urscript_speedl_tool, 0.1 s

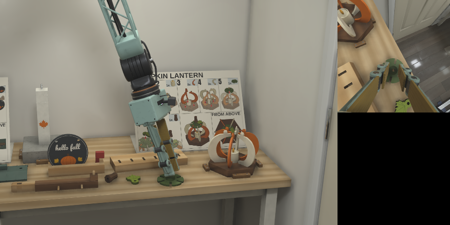R 19 677 1522, 33 93 -14, -37 -1 -93, 30. Camera 728, 1 31 95, 100 -2 0

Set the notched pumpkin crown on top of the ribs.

speedl(in_tool([-0.003, 0.001, 0.006, 0.00, 0.00, 0.00]), a=5)
rq_move(212)
